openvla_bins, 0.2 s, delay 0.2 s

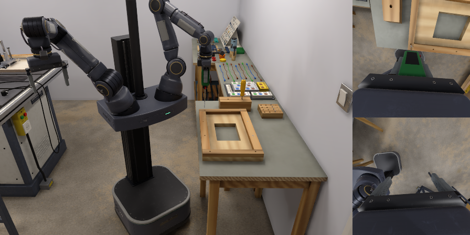R -491 -124 1068, 2 87 49, -83 29 -47, 110. L 162 -217 1521, 3 87 49, -2 50 -87, 42. Base. Camera 810, -2 -87 -49

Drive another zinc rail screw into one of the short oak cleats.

128 128 128 128 128 128 255 129 131 131 128 128 128 74 128 128 128
